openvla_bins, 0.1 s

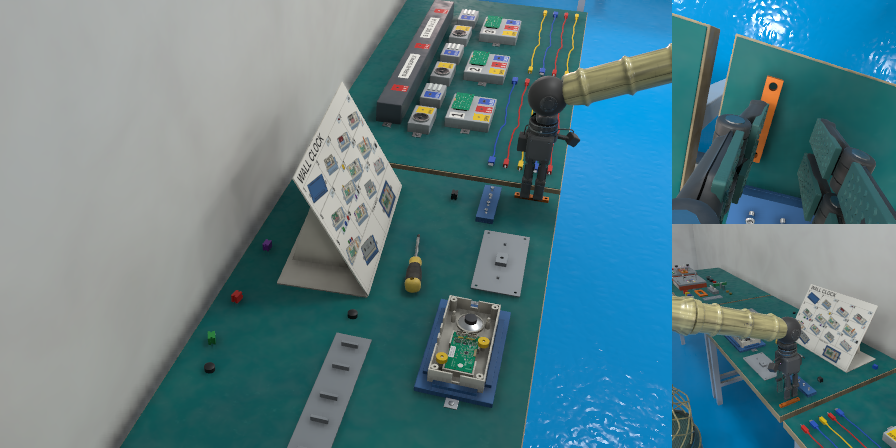R 459 -88 1944, -1 82 57, -29 55 -79, 36. Base. Camera 1105, 0 -81 -58

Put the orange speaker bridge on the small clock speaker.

130 127 132 128 128 128 83 128 128 128
